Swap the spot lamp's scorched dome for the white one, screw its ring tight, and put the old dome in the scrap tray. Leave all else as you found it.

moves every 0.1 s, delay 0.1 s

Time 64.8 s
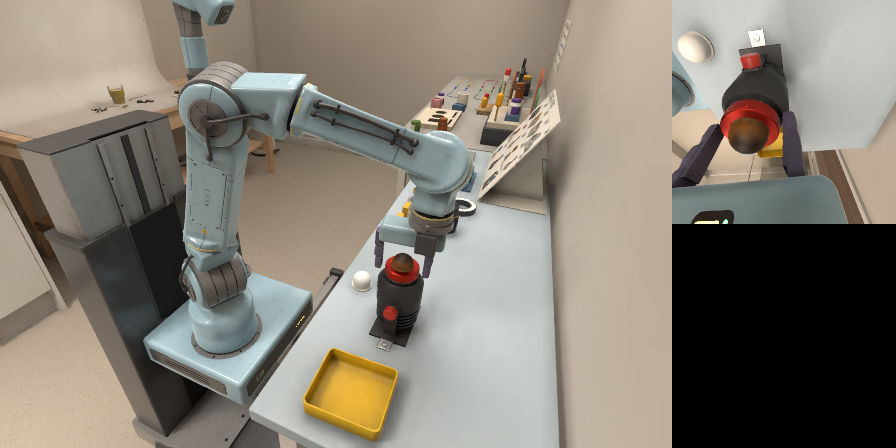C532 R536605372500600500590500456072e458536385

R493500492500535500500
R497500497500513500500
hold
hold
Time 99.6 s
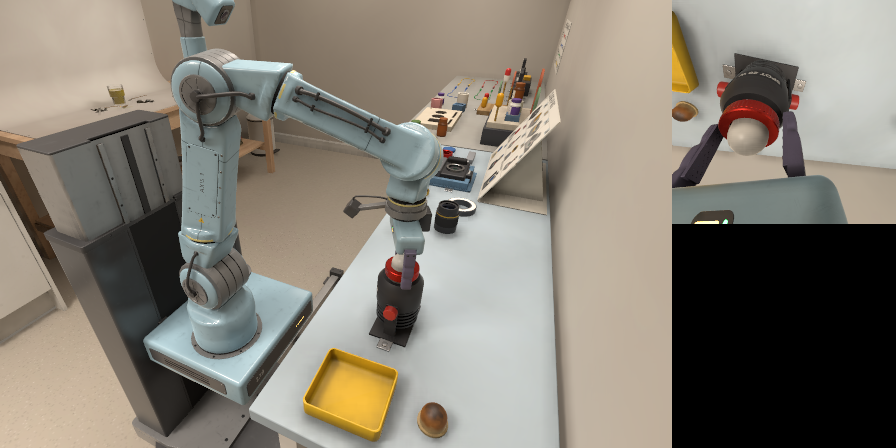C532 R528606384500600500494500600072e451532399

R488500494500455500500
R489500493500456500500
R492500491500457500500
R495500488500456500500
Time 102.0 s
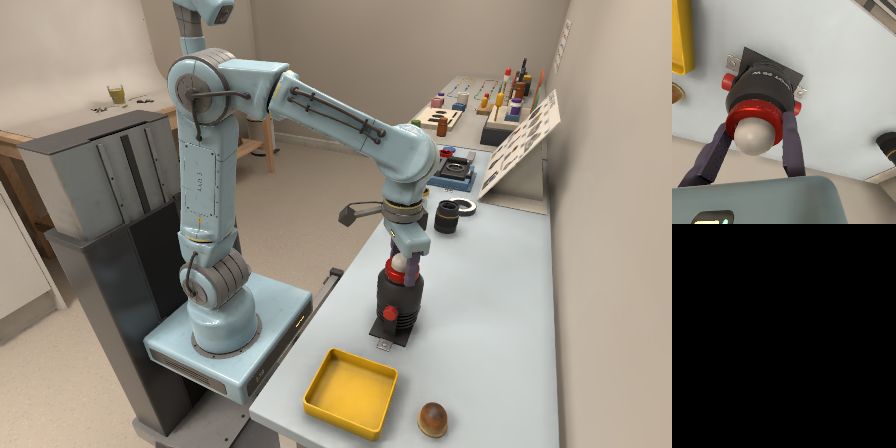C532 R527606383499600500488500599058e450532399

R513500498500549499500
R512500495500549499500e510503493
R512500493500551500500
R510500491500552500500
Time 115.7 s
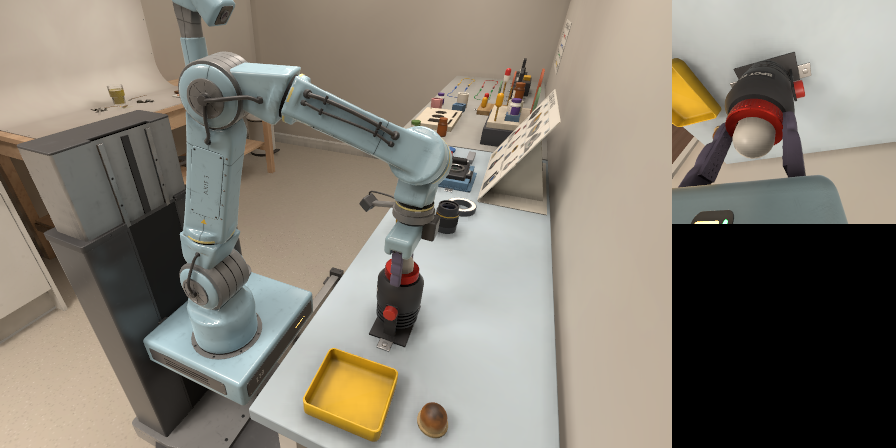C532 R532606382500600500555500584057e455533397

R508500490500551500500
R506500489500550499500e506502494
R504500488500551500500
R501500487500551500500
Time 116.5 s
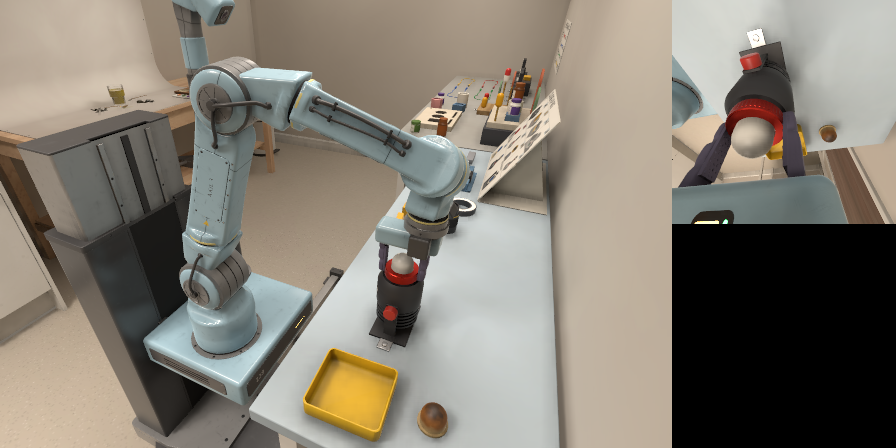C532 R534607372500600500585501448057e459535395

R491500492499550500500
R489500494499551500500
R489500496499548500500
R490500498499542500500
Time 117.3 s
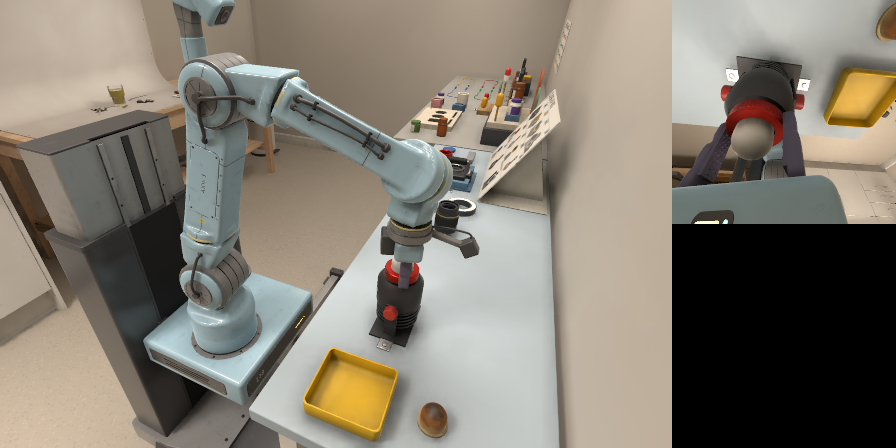C532 R527607368500600500490500400058e455533397

hold
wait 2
R499500497500502500511
R499498494
R499488495
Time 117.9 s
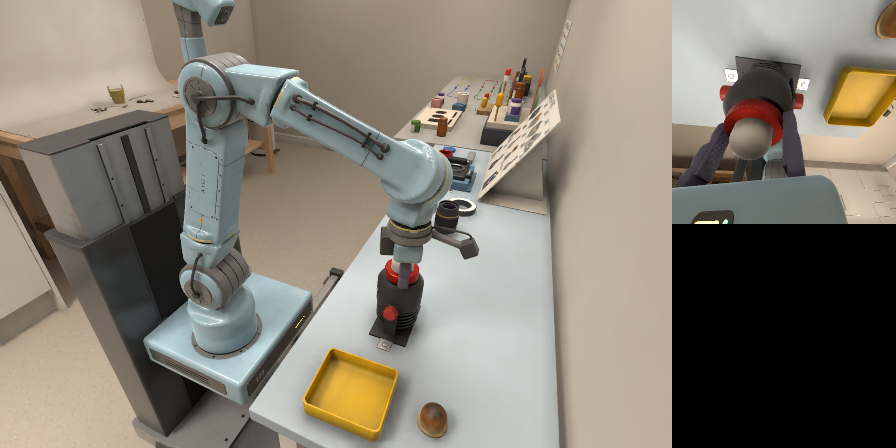C532 R527607368500600500489500401066e455533397

R500476497
R501463494498501496500
R502458486497503492500
R502467470497504489500
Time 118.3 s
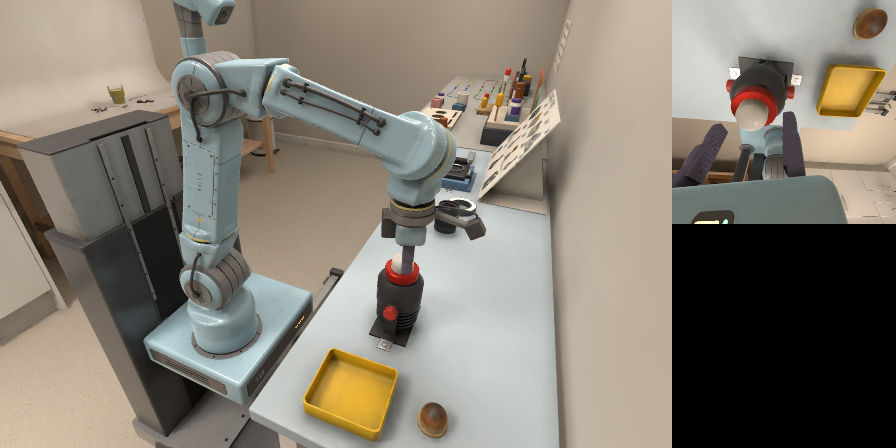C532 R527594365504600498487499401069e452533398

R504482454497504489500
R504492445497504490500
R505498445497504490500
R505503445497504489500
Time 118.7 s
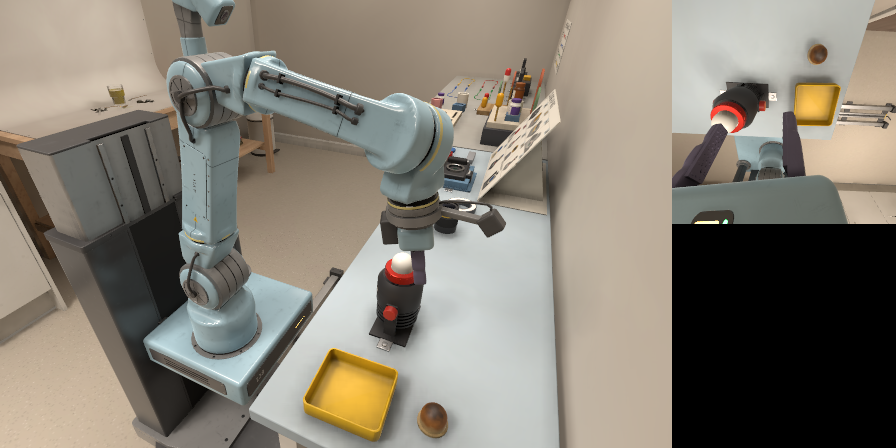C532 R529587345520598493481497402069e451533395

R504509447497504489500
R504522454497504488500
R503535464498504487500
R501546479498503488500
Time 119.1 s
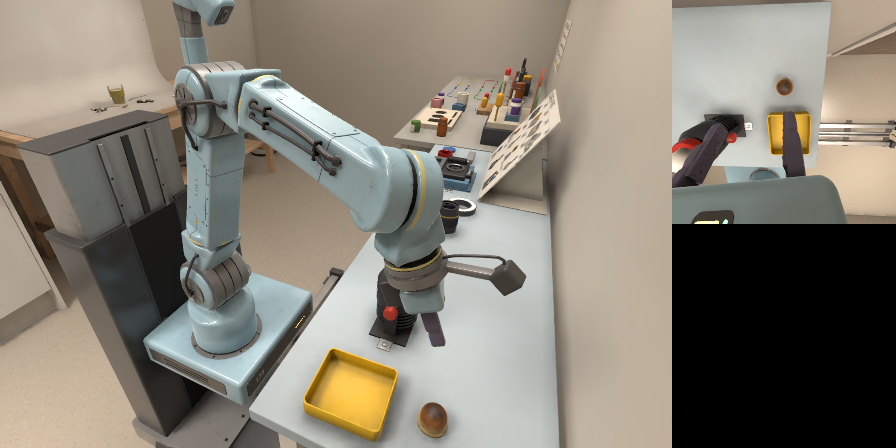C532 R530593324536593488474497403069e455535388

R500551491498503489500
R500547498498503490500
R500540501499502492500
R500530502499502495500
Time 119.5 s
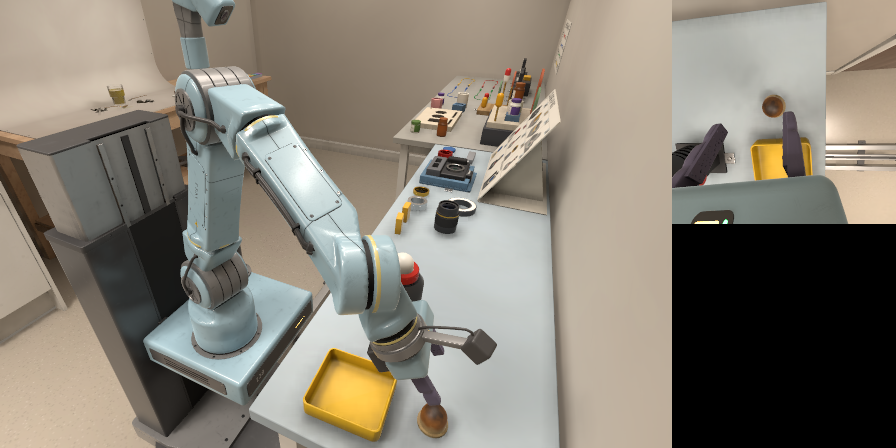C532 R530613319549586483469499405069e457536384

R500520501500501497500
R500509500500500498500
R500504500
hold
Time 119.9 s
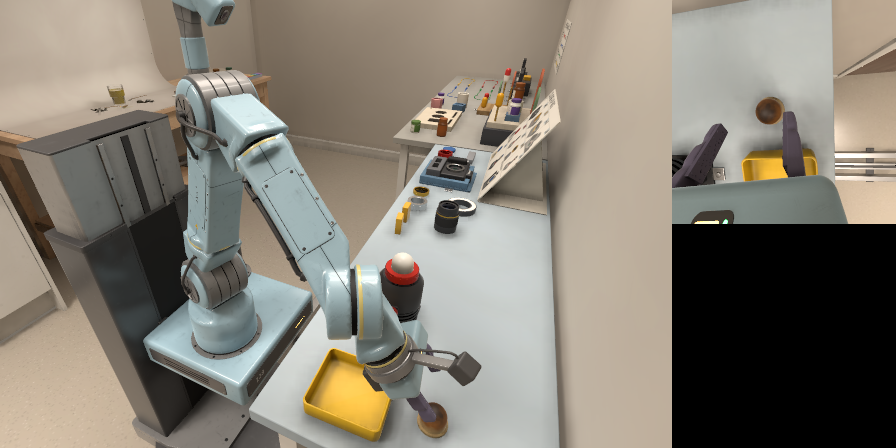C532 R530621319552583482468500405069e458537381

hold
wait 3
R502510500
R505520499
R506525499
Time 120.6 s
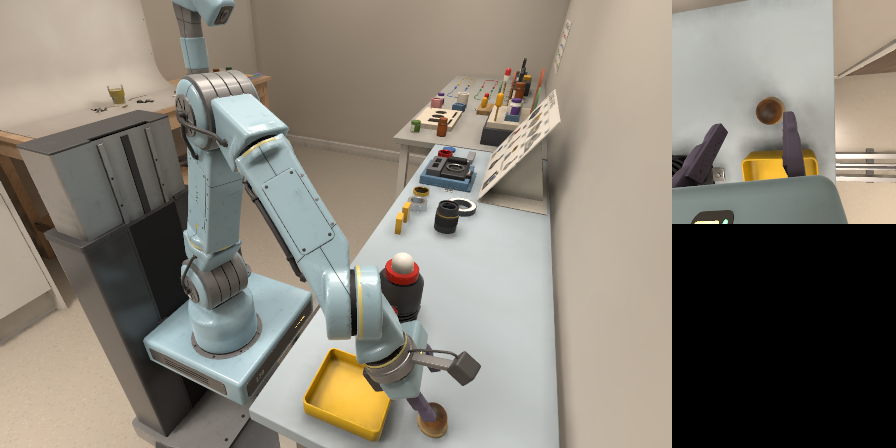C532 R531622320553583482468500405069e458537381

R505521500e506506486
R504516502
R503511503
R502505504
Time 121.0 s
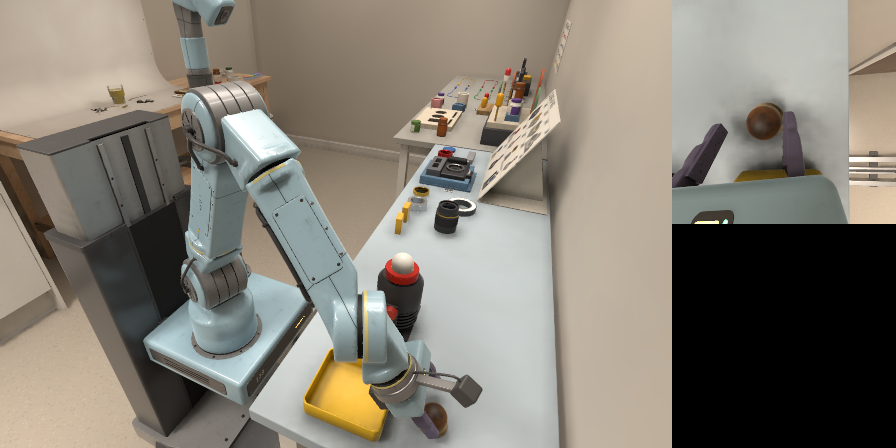C532 R533632319552583482468500405069e461540375

hold
hold
hold
R500500500500500500467
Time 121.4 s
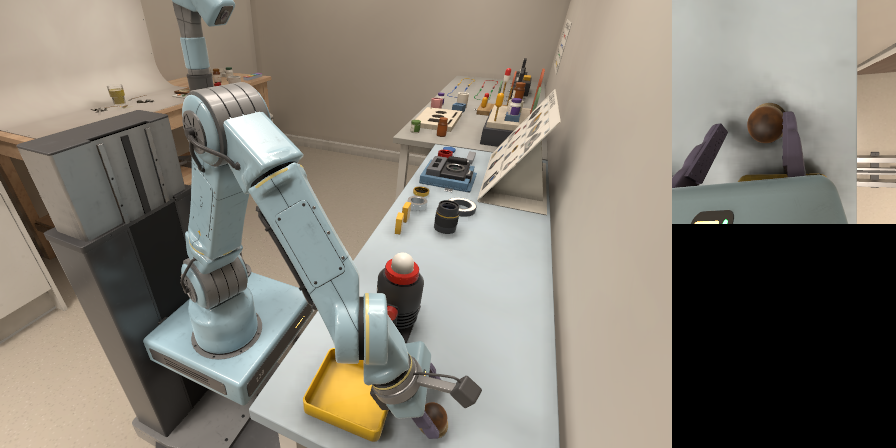C532 R534633320553583482468500405069e462540375

hold
hold
hold
hold
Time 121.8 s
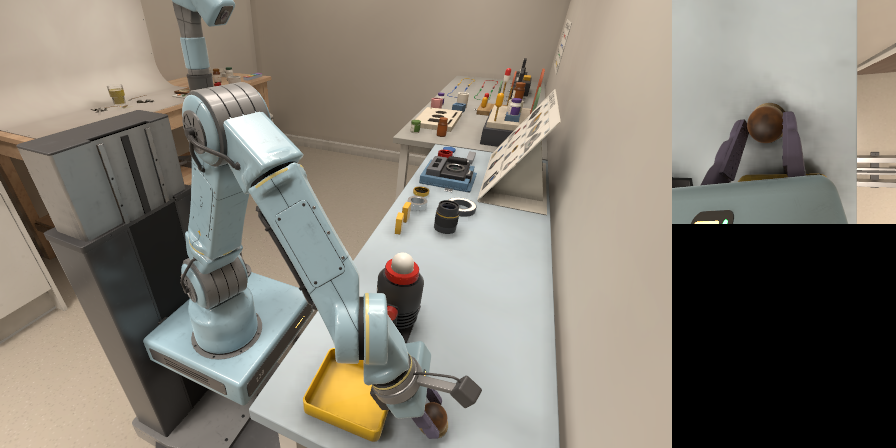C532 R534633320553583482468500405037e462540375

hold
R500493499
R500482499500501500500
R491476503500502500500
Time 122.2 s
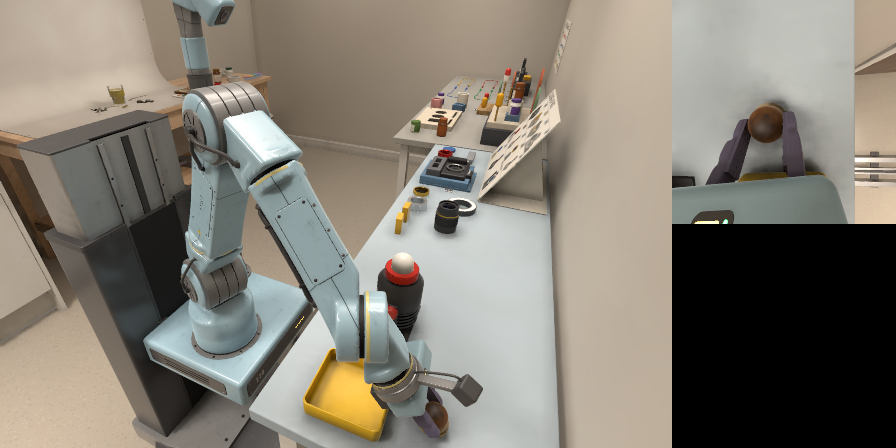C532 R534631320552583482468500405037e462540375

R475476508500503500500
R460482511500503500500
R452491513500503500500
R452501513500504500500
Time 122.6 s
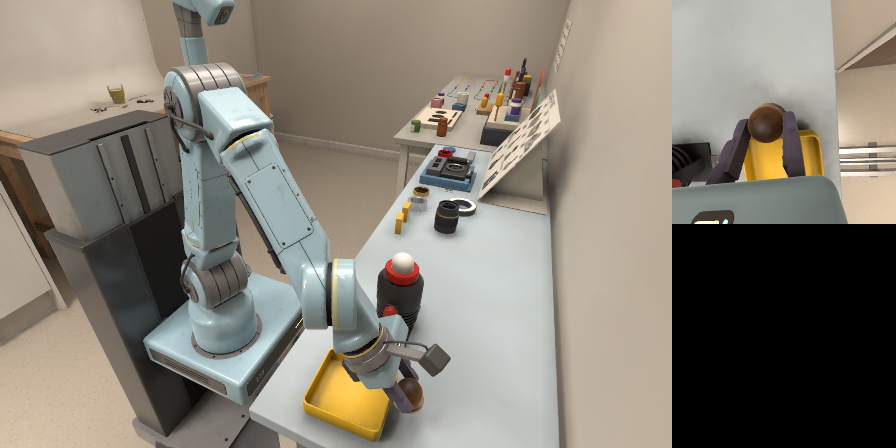C532 R521622324552583480464500407037e453535385

R457508512500504500500
R469514509
R484519504501502501500
R495520501
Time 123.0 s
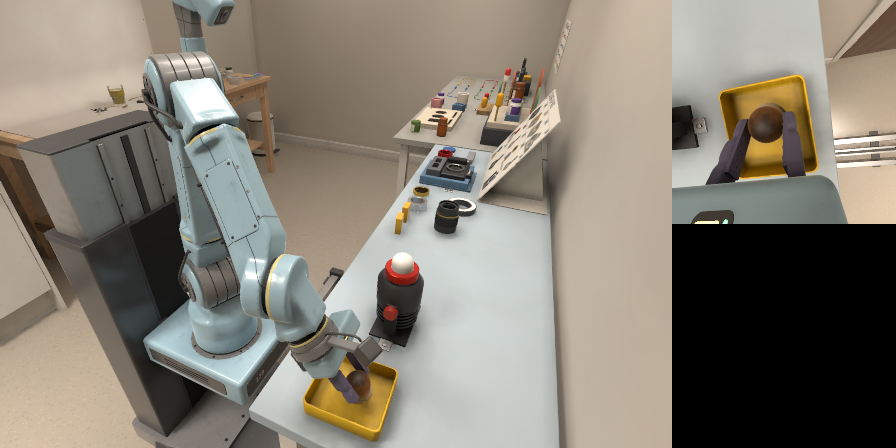C532 R505626329551583478460500408037e443532392

R499516500500501500500
R500510500
hold
R500501500
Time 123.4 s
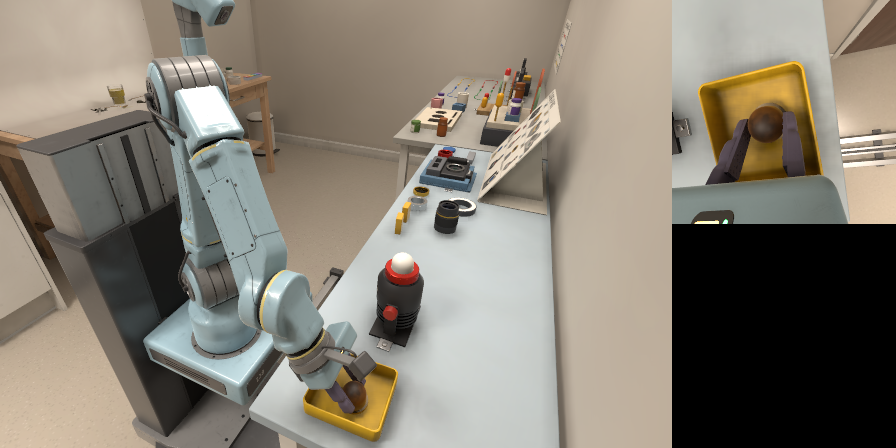C532 R505632329551583477459500409037e445533389

hold
hold
R500500500500500500520
hold
hold
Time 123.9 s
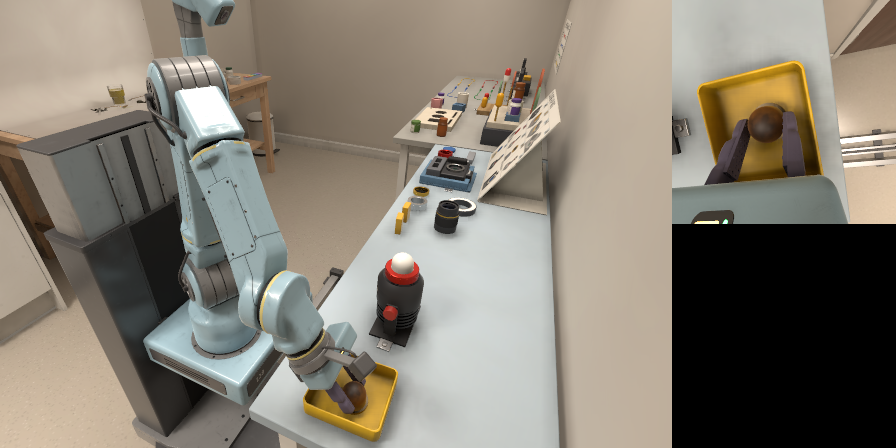C532 R504632329551583477459500409041e445533389

hold
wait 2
R500500499
R499500497
R498495497
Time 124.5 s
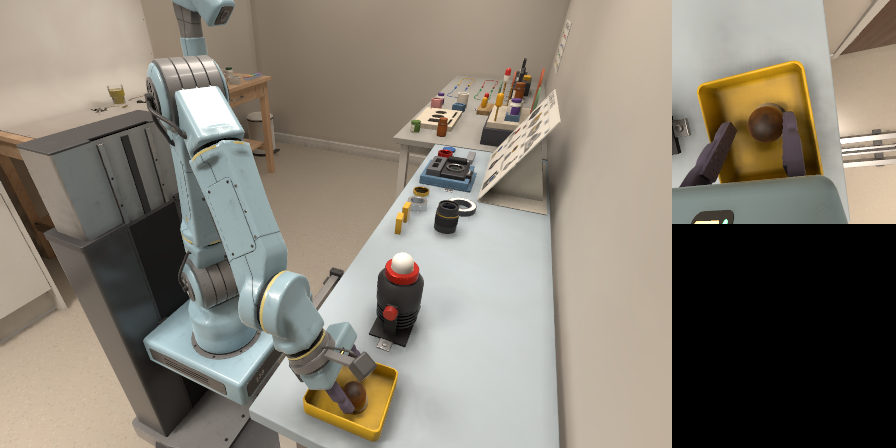C532 R504632329551583477459500409057e445533389

R497486499
R497474502
R496464502
R496459502
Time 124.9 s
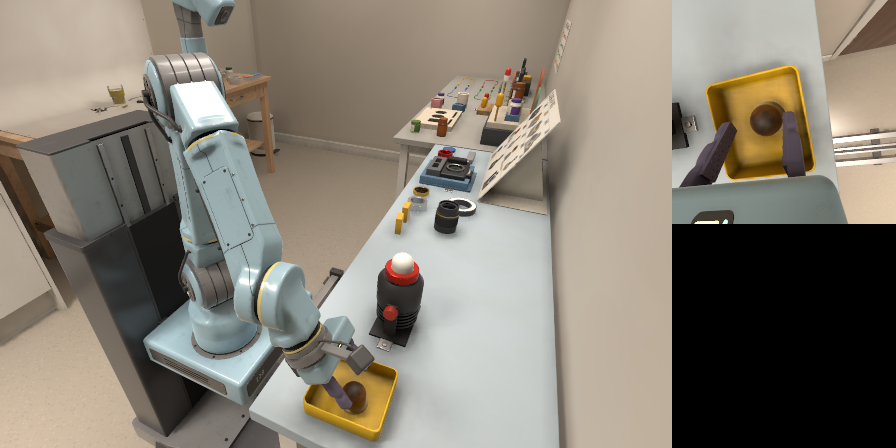C532 R503626328551583477459500409057e442532392

R497461501
R498467501
R498475501
R499484500
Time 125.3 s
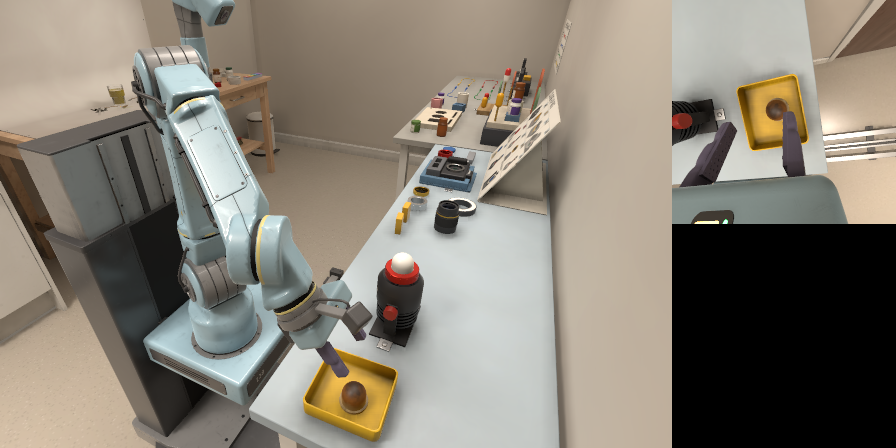C532 R502609329551583477459500409057e435531401

hold
hold
hold
R500500500
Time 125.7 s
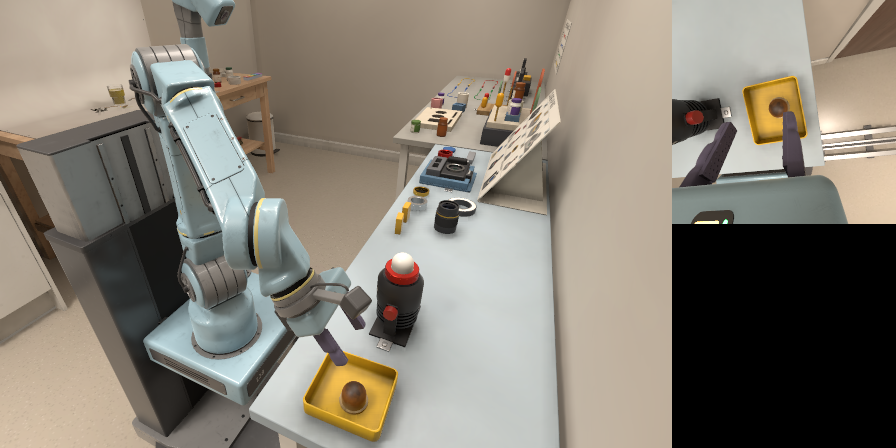C532 R502605329550583477459500409057e434531403

hold
hold
hold
hold
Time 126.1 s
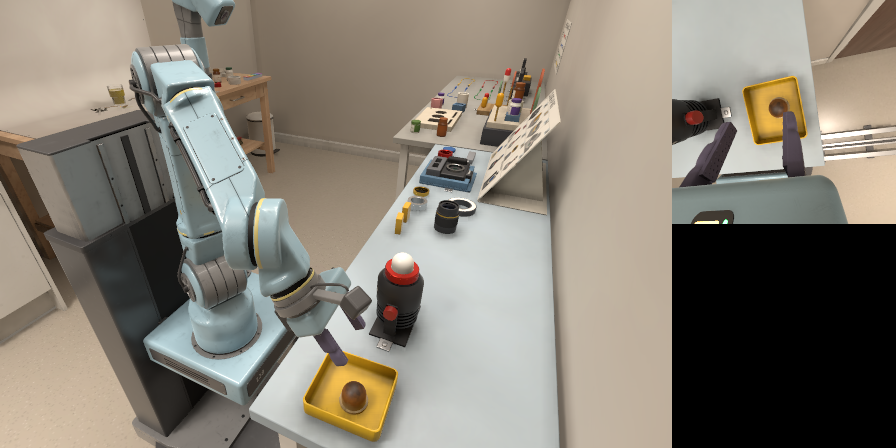C532 R502605329550583477459500409057e434531403

hold
hold
hold
hold
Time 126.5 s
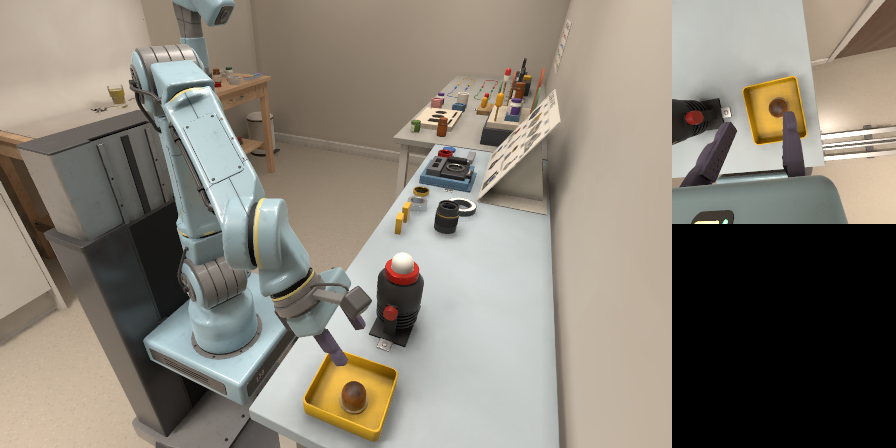C532 R502605329550583477459500409057e434531403

done
